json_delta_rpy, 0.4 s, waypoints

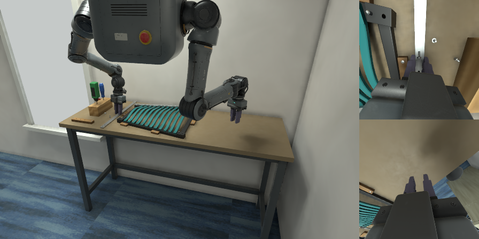R 301 -391 113, 0 0 -100, -61 -79 0, 23. L 401 390 23, -14 3 -99, 18 98 0, 21. Base. Camera -865 -393 641, 87 24 -42, 27 -96 0

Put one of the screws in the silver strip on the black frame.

{"right": {"position": {"x": 0.1, "y": 0.1, "z": 0.0}, "rotation": {"roll": -0.4, "pitch": -0.3, "yaw": -0.3}}, "left": {"position": {"x": 0.2, "y": 0.2, "z": 0.3}, "rotation": {"roll": 0.0, "pitch": -0.1, "yaw": 0.1}, "grip": 0.00}, "base": {"forward": -0.1, "left": 0.1, "turn_left": 0.0}}
